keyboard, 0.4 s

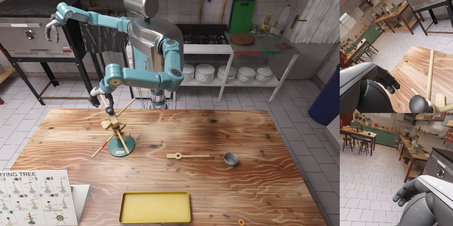R -794 537 1188, -18 90 -40, -91 0 41, 56, tips 15 11 124, 21 82 125, 4 83 125. L -315 599 621, 0 100 0, 98 0 -20, 54, tips 15 -12 124, 21 -81 125, 4 -82 126. Base. Camera 979, 0 73 69, 100 0 0

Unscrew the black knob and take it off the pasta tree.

L> d9 f37 w10
